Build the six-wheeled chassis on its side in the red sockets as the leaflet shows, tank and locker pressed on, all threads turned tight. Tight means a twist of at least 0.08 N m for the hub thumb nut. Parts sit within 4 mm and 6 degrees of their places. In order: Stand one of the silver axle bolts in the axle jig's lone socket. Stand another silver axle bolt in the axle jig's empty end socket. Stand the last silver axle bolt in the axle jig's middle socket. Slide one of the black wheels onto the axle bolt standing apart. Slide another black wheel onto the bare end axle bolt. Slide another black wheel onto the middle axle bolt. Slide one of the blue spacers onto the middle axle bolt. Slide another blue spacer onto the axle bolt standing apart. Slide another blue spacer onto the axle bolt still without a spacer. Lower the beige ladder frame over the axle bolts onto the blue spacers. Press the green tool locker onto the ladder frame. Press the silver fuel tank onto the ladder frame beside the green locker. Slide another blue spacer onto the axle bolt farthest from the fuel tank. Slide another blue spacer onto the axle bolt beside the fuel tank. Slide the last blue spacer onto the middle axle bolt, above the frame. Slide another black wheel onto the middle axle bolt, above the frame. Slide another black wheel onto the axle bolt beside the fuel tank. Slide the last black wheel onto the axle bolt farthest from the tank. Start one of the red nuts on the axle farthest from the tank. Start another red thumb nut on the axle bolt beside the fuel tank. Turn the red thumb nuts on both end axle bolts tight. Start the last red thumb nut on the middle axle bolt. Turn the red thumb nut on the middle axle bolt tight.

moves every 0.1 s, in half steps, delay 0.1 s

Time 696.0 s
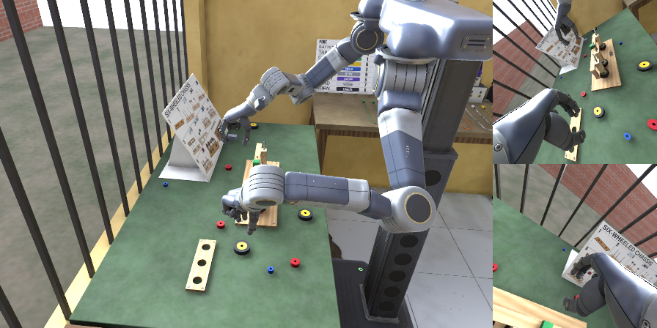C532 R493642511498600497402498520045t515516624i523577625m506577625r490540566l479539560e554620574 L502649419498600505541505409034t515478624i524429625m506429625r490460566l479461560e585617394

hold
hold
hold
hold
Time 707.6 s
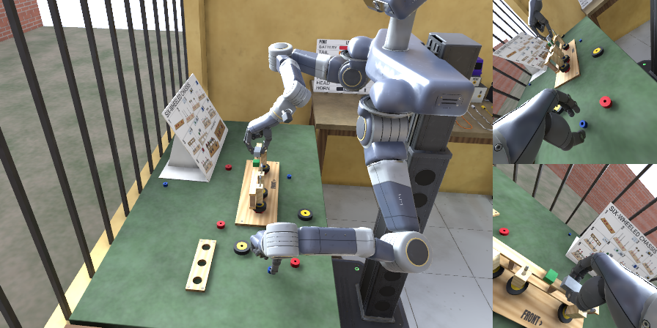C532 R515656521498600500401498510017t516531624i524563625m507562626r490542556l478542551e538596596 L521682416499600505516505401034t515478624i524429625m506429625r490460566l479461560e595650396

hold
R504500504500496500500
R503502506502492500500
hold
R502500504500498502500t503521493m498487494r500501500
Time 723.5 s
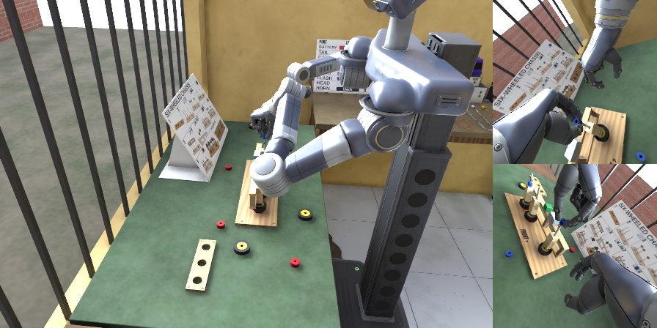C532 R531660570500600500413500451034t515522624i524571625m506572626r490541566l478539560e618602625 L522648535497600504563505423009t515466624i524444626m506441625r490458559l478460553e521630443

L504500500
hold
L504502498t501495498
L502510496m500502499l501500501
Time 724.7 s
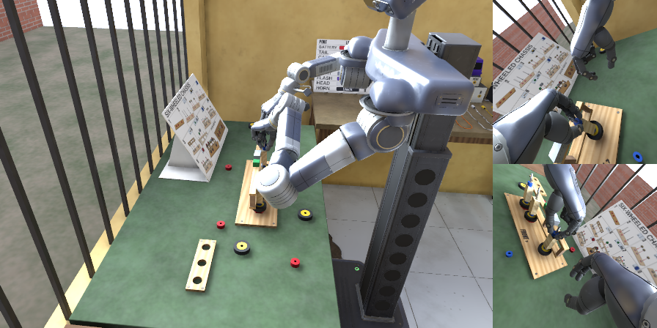C532 R531660570500600500413500451034t515522624i524571625m506572626r490541566l478539560e618602625 L522660535497600504563505423009t515466624i524444626m506441625r490458560l479460554e525637440

L500498498
hold
hold
Lt500496499i500502499
L502496498t500499500i500501500m500501500
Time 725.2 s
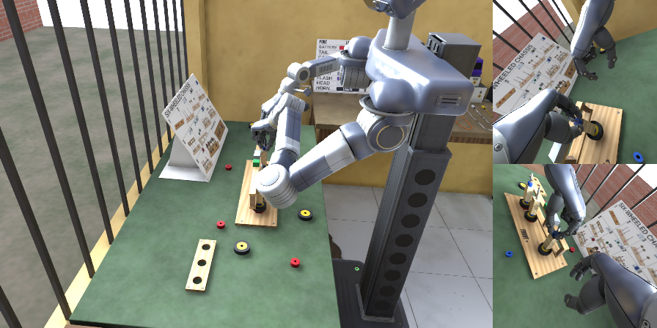C532 R531660570500600500413500451034t515522624i524571625m506572626r490541566l478539560e618602625 L522660535497600504563505423009t515466624i524444626m506441625r490458560l479460554e525637440

Lt500501500i500499500m500499500
L502492498t500502500i500498500m500498500
L502474496t500503500i500496500m500496500e490482503
L502460496t500504500i500495500m500495500e483474506
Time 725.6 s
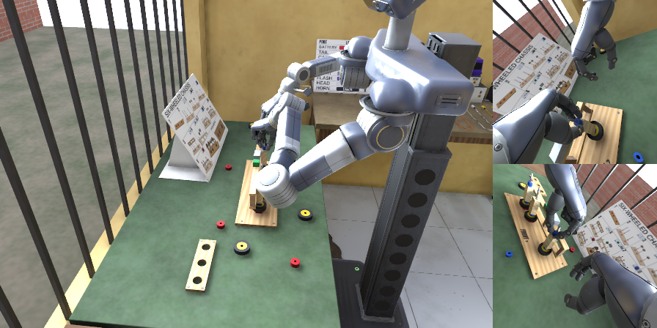C532 R531660570500600500413500451034t515522624i524571625m506572626r490541566l478539560e618602625 L522659535497600504563505423012t515468625i524442626m506440625r490458560l479460554e525636441

L502458498t500511500i500486500m500488500r500500502l500500502
L502464498t500518500i500481500m500482500l500500503
L502478498t500524500i500476500m500477500r500500502
Lt500517500i500483500r500500502l500500502
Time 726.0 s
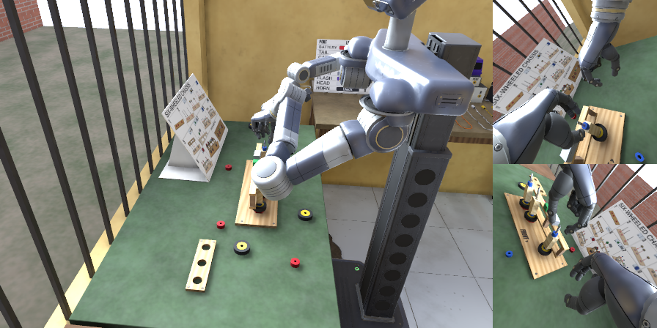C532 R531660570500600500413500451034t515522624i524571625m506572626r490541566l478539560e618602625 L522650535497600504563505423036t515479625i524428626m506427625r490458562l478460556e521631443

Lr500500502
Ll500500501
R502498498 Lr500501501l500500501
R502492498e498492502 L502492498r500501501e500492498
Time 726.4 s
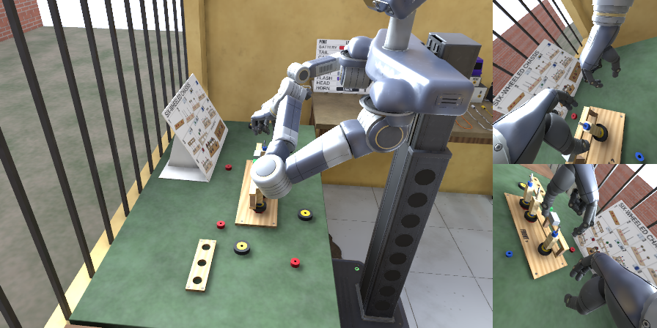C532 R531660570500600500413500451034t515522624i524571625m506572626r490541566l478539560e618602626 L522650535497600504563505423070t515496625i524412626m506411625r490458564l478460558e521631443

R502478498e496478502 L502478498e500478498
R502464498e496466502 L502464498r500501501l501501501e500464498
R502454498e498458502 L502454498e500456500
R502446498e498452502 L502446498e498452502
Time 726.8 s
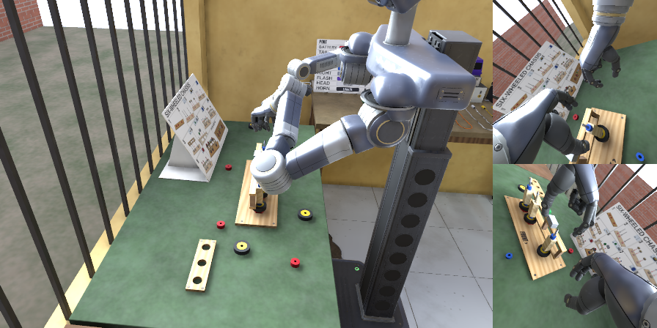C532 R531656570500600500413500451034t515522624i524571625m506572626r490541566l478539560e618597626 L522645535497600504563505423070t515496625i524412626m506411625r490460565l478460559e521626443

R502444498e498452502 L502446498e498452502
R502452498e496456502 L502454498e500456500
R502458496e496458502 L500456496e500458498
R502458496e496458502 L500456496e500458498
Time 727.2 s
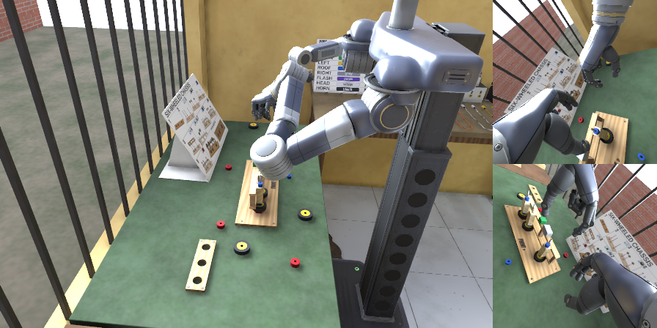C532 R531644570500600500413500451034t515522624i524571625m506572626r490541566l478539560e619586625 L522634535497600504563505423070t515496625i524412626m506411625r490460566l479461560e521616443

R502456498e496458502 L502458498e500458498
R502456498e498458502 L502456498e500458500
R502458498e496460502 L502458498e500460498
R502464498e496464502 L502466498e502462496
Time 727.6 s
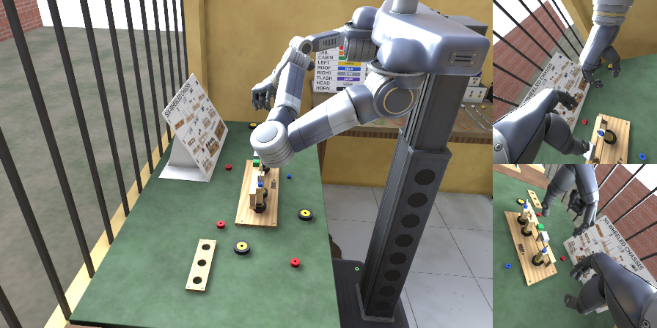C532 R531635570500600500413500451034t515522624i524571625m506572626r490541566l478539560e619577626 L522624535497600504563505423070t515496625i524412626m506411625r490460566l479461560e521606443

R500476498e496472502 L502476498e505472494
Le502488496
hold
R502498498
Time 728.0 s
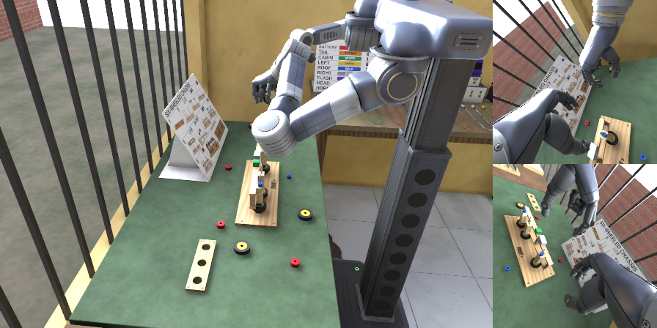C532 R531630570500600500413500451034t515522624i524571625m506572626r490541566l478539560e618571626 L522619535497600504563505423070t515496625i524412626m506411625r490460566l479461560e521600443

hold
hold
B499500500
L502498496 B490500500
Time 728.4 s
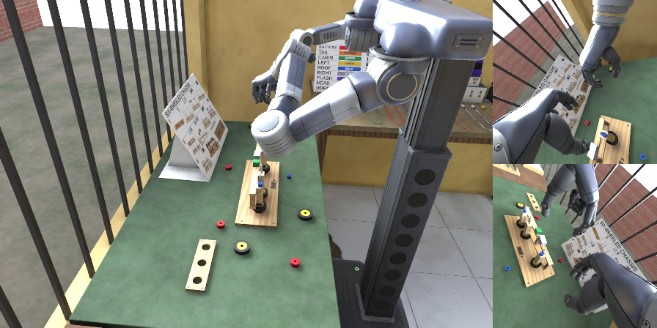C532 R531630570500600500413500451034t515522624i524571625m506572626r490541566l478539560e618571625 L522619536497600504563505423070t515496625i524412626m506411625r490460566l479461560e521600443

B475501500
B462502501
B457502501
B462501501
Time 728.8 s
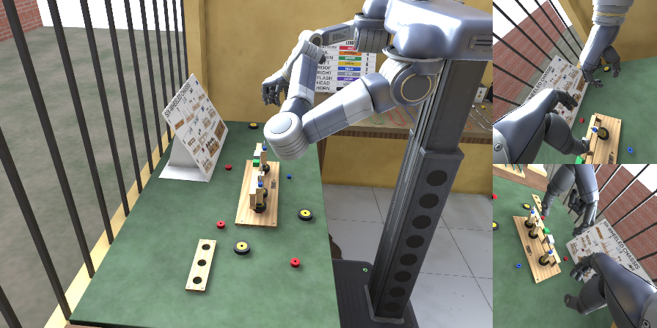C532 R543630568500600500413500451034t515522624i524571625m506572626r490541566l478539560e629571624 L534619533497600504564505423070t515496625i524412626m506411625r490460566l479461560e531600441

B475501500
hold
hold
hold
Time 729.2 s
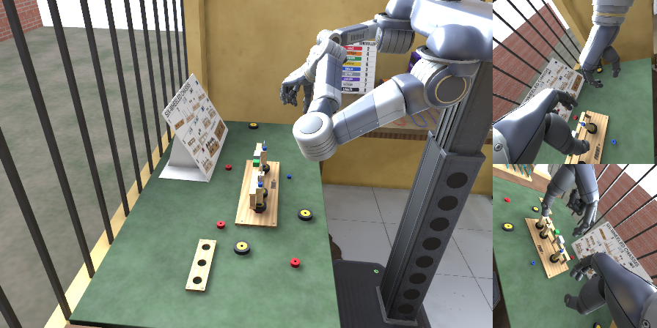C532 R554629566499600500413499451034t515522624i524571625m506572626r490541566l478539560e639571622 L545618532496600504564505423070t515496625i524412626m506411625r490460566l479461560e543600439

hold
hold
hold
hold
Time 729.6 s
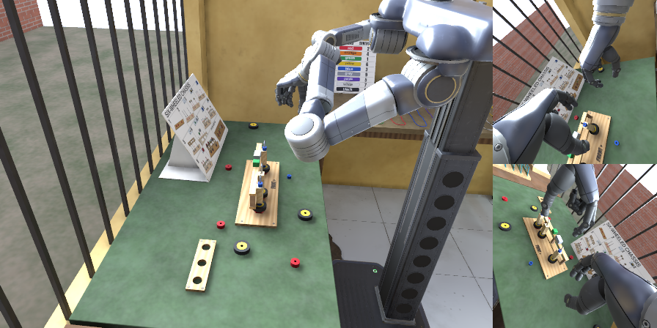C532 R552630566500600500413500451034t515522624i524571625m506572626r490541566l478539560e639571622 L543619532497600504564505423070t515496625i524412626m506411625r490460566l479461560e542600440

hold
hold
hold
R503510488500488500500 L489484485
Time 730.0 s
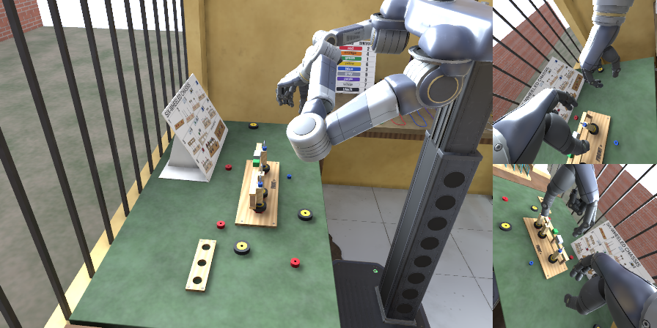C532 R551630566500600500413500451034t515522624i524571625m506572626r490541566l478539560e639571622 L542619532497600504564505423070t515496625i524412626m506411625r490460566l479461560e542600439

R502524476500476502500 L477472469
R496542461500462502500 L463480448500496500500
R493556451500448500500 L453498431500492500500
R491562447498442502500 L454528417500490500500e537526417
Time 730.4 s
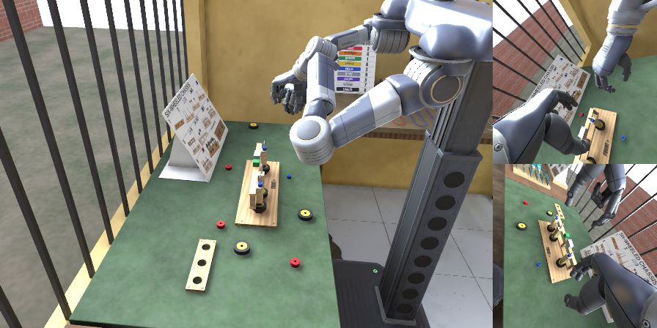C532 R551637561500600499426499432034t515522624i524571625m506572626r490541566l478539560e634575623 L536615524497600504565505424070t515496625i524412626m506411625r490460566l479461560e542599434

R491564447498440502500 L461554408500486500500e555540411
R493564447498440502500 L467566406500484500500e571548415
R495562447498440502500 L469566406500484500500
R495564447498442502500 L469566406498486500500
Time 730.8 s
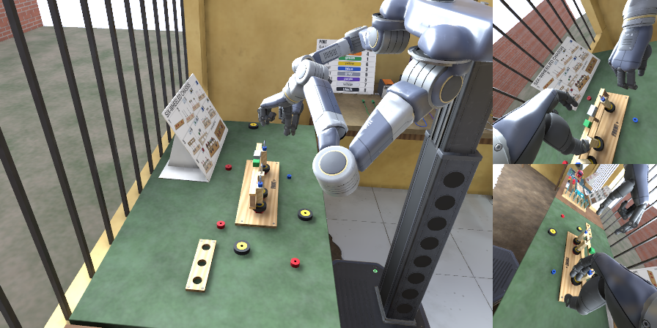C532 R549652549500600497464497407034t515522624i524571625m506572626r490541566l478539560e618586622 L527628504497600504573505432070t515496625i524412626m506411625r490460566l479461560e554608414

R493564447498442502500 L467566406498486500500
R491564447500440500500e406538460 L465568406498484498500e586524449
R491564449500440500500e404534452 L465568406500484500500e581516458
R491562451498444502500e415534445 L467568406500484500500e576514466
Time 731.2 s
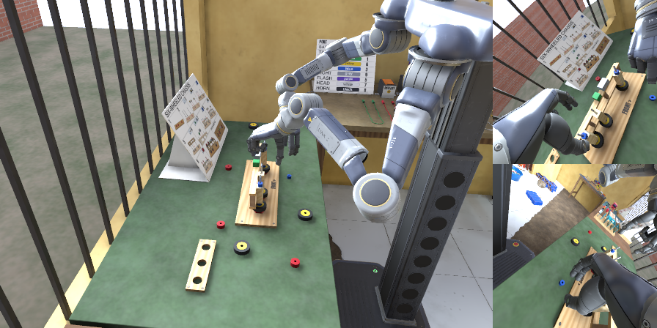C532 R547667537501600496510496401034t515522624i524571625m506572626r490541566l478539560e598596615 L519643483497600503580504441070t515496625i524412626m506411625r490460566l479461560e574616401

R495556455498452502500 L467566406498484500500e565510475
R497550472498468500500 L467566408498484500500e556506482
R499542488500484500500 L469566408500484500500e546502485
R502526498 L469566408500484500500e537500488
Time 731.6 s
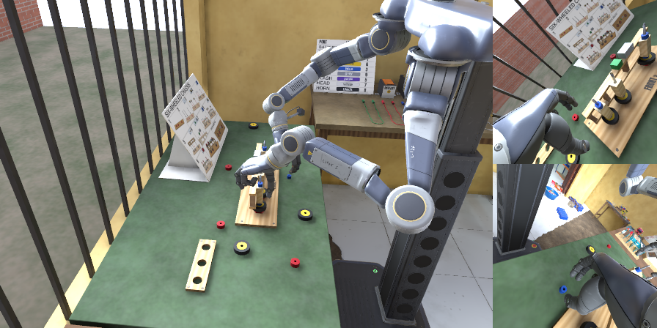C532 R545679529503600495540494408034t515522624i524571625m506572626r490541566l478539560e583603604 L511658462497600502587503451070t515496625i524412626m506411625r490460566l479461560e590618395

R502510500500500502500 L467564408498484500500
L469562412498486500500
R502500502 L472560421500486500500
L481554448500490500500
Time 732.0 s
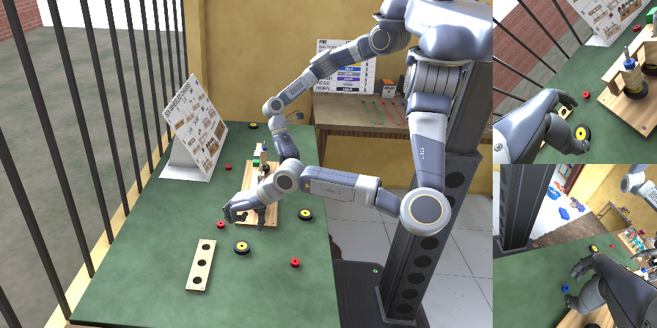C532 R545682529502600495541495409034t515522624i524571625m506572626r490541566l478539560e582605602 L504673442498600501592502461070t515496625i524412626m506411625r490460566l479461560e597618393

L492546477
L501528494
L502510500
hold
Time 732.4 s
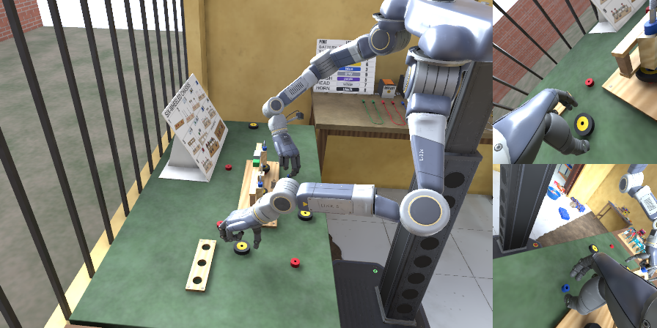C532 R545682529502600495541495409034t515522624i524571625m506572626r490541566l478539560e582605602 L502682437498600501593502464070t515496625i524412626m506411625r490460566l479461560e597619394

hold
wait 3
L504498502
hold
L502498502
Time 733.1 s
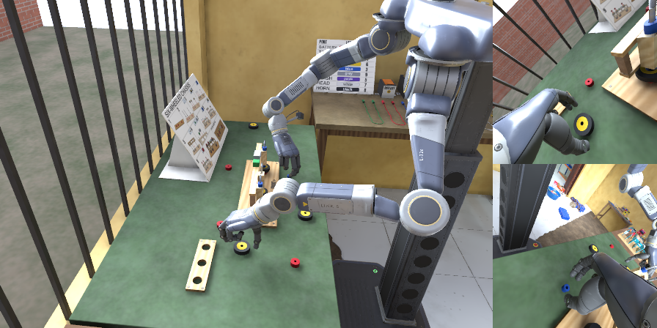C532 R545682529502600495541495409034t515522624i524571625m506572626r490541566l478539560e582605602 L502682437498600501593503464070t515496625i524412626m506411625r490460566l479461560e597620394

hold
L502498500
R502500500t500504500i500496500m500495500
R504510500t500505500m500494500
R506518503t500505500i500495500m500494500
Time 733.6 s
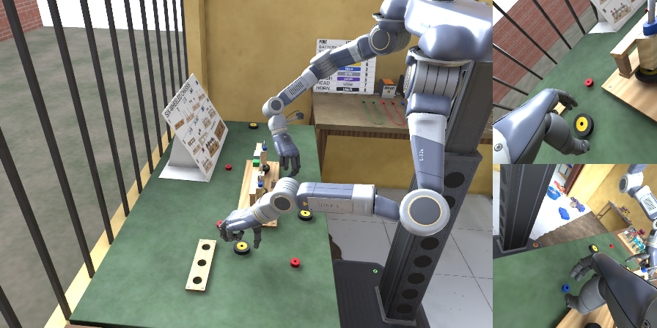C532 R545682529502600495541495409030t515524624i524569625m506569626r490541566l478539560e582605602 L502682437498600501593503464070t515496625i524412626m506411625r490460566l479461560e597620394

R504520502t500504500i500495500m500494500
R502518502t500504500i500495500m500494500
R502512500t500504500i500495500m500494500
Rt500504500i500495500m500494500
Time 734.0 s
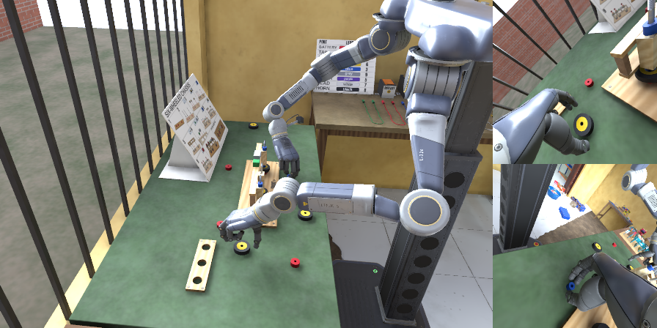C532 R546686529502600495541495409017t515530624i524563625m506561626r490541566l478539560e583607601 L502681437498600501593503464070t515496625i524412626m506411625r490460566l479461560e597620394

R502500500t500504500i500495500m500494500
Rt500505500i500495500m500494499
Rt500500499i500495500m500499499
Rt500502500i500499500m500498499
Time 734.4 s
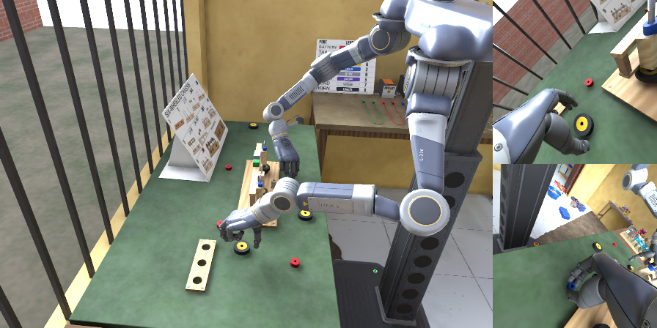C532 R546687529502600495541495409010t515532625i524557626m506556626r490541566l478539560e583607601 L502681437498600501593503464070t515496625i524412626m506411625r490460566l479461560e597620394

Rt500507498i499498499m500496498r500500499l501501499
R500500500i500500499r500500497l501501498
Ri500498499l501500497
R502496500r500500497l500500497
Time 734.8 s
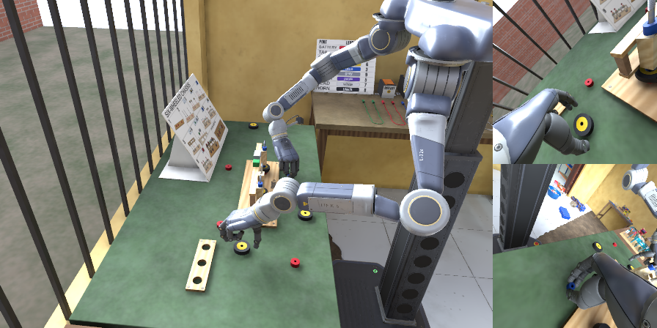C532 R546687529502600495541495409009t515533625i524557625m506556626r490541564l479540558e583607601 L502682437498600501593503464070t515496625i524412626m506411625r490460566l479461560e597620394

R500478498500504500500
R495454491500512500500
R482434476500532500500e502474520
R471422465500552500500e502468524
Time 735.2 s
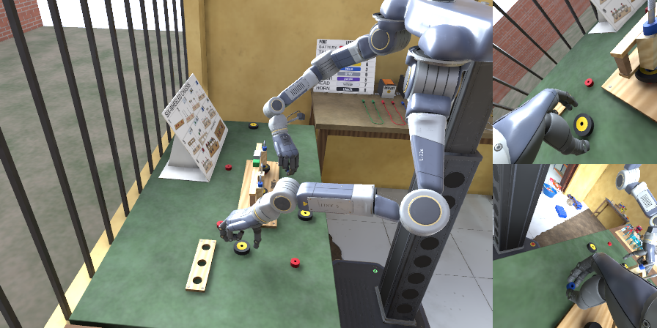C532 R544680528502600495534495406009t515533625i524557625m506556626r490541561l479540556e584606602 L502682437498600501593503464070t515496625i524412626m506411625r490460566l479461560e597620394

R466418458500562500500e498466522
R464418456500564500500t501507498i499497499r500501499l500501499e488460515
R463422452500562500500m500495498r500501498l500501498e475454507
R463428450498562500500e470470495
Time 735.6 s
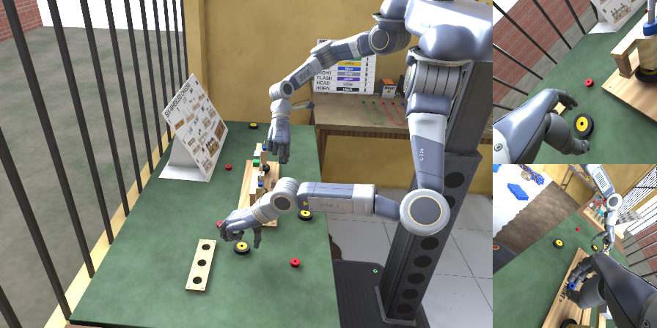C532 R536662518500600496488496401009t515533624i524557625m506556626r490541561l478540555e582597607 L502681437498600501593503464070t515496625i524412626m506411625r490460566l479461560e597620394

R460436444498562500500e476516475
R452444437498564500500e471546451
R446456434498564500500e456542435
R446466436500560502500
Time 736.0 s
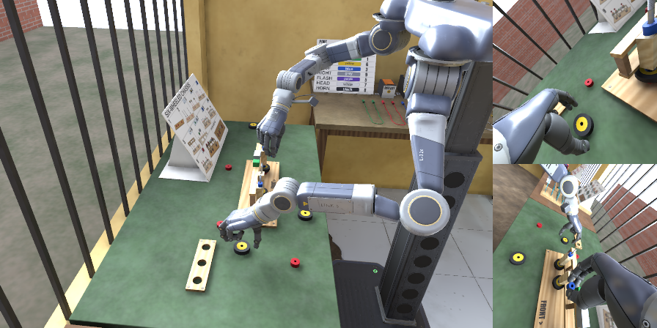C532 R525648505498600496444495418009t516533624i524557625m507556626r490541560l478540554e576598601 L502681437498600501593503464070t515496625i524412626m506411625r490460566l479461560e597620394

R463490454500544502500
R481512474500526500500
R493516491500512500500
R500510502
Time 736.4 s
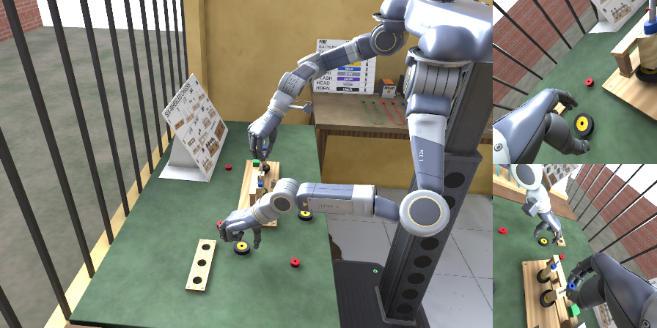C532 R518647496496600496423495437009t516533624i524557625m507556626r490541560l478540554e568604589 L502682437498600501593503464070t515496625i524412626m506411625r490460566l479461560e597620394

hold
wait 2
R502500500
hold
hold
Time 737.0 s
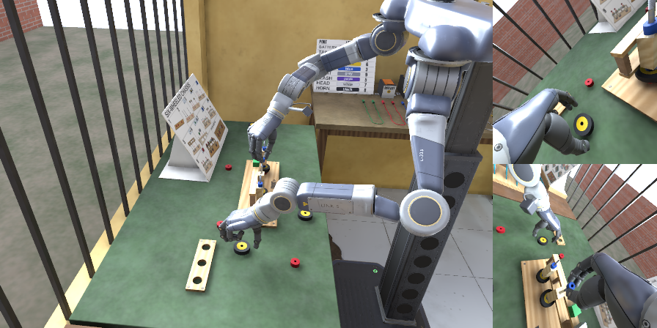C532 R517648496496600496423495437009t516533624i524557625m507556626r490541560l478540554e568604588 L502682437498600501593503464070t515496625i524412626m506411625r490460566l479461560e597620394

R504500504
hold
R504500502
R504504502
R502514502
